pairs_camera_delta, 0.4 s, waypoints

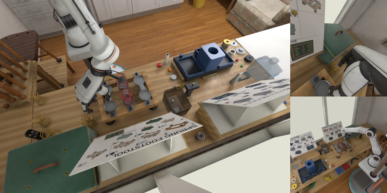R -233 40 667, 1 45 89, -76 59 -29, 51, tips 22 16 177, 21 116 178, 9 62 105, -14 58 94, -31 55 85. Base. Camera 798, -2 -46 -89

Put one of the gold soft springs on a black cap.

position x=-97 y=+72 z=+40 rotation rx=-0.2 ry=+2.8 rz=+5.7 grip=+1 thumb thumb_x=+0 thumb_y=+0 thumb_z=+0 index index_x=+0 index_y=+0 index_z=+0 middle middle_x=+0 middle_y=+0 middle_z=+0 ring ring_x=+0 ring_y=+0 ring_z=+0 little little_x=+0 little_y=+0 little_z=+0 | base forward=+0 left=+0 turn_left=+0.0
